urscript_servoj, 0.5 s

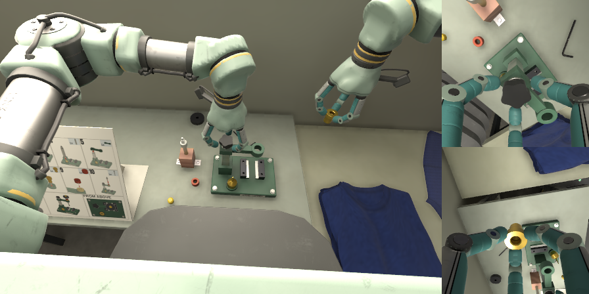R joints 111 48 -113 105 -107 95 65, 486 -268 254, 0 0 -100, -77 64 0, 24, tips 0 -20 146, 18 10 146, -16 9 146. L joints 90 15 -95 107 -124 103 50, 427 4 190, 0 0 -100, 98 -18 0, 46, tips 0 31 146, 26 -15 147, -27 -16 147. Torso joints 487. Base. Head 3 56. Camera 98 2 650, 55 3 -83, 5 -100 0
servoj([1.9432, 0.8362, -1.9790, 1.8391, -1.8683, 1.6549, 1.1338]) # right
rq_move(212) # right
set_thumb([0.000, -0.020, 0.146]) # right
set_index([0.018, 0.010, 0.146]) # right
set_middle([-0.016, 0.009, 0.146]) # right
servoj([1.5780, 0.2646, -1.6565, 1.8735, -2.1586, 1.7986, 0.8679]) # left
rq_move(173) # left
set_thumb([0.000, 0.031, 0.146]) # left
set_index([0.026, -0.015, 0.147]) # left
set_middle([-0.027, -0.016, 0.147]) # left
set_torso([0.487])
set_base([0.000, 0.000, 0.0000])
set_head([0.0508, 0.9783])

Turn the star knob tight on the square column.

servoj([1.9442, 0.8362, -1.9790, 1.8388, -1.8679, 1.6556, 1.1331]) # right
rq_move(239) # right
set_thumb([0.000, -0.008, 0.140]) # right
set_index([0.005, 0.002, 0.140]) # right
set_middle([-0.002, 0.001, 0.138]) # right
servoj([1.4474, 0.2658, -1.4942, 1.8735, -2.3550, 2.0267, 2.0018]) # left
set_thumb([0.000, 0.030, 0.147]) # left
set_index([0.026, -0.015, 0.146]) # left
set_middle([-0.028, -0.016, 0.146]) # left
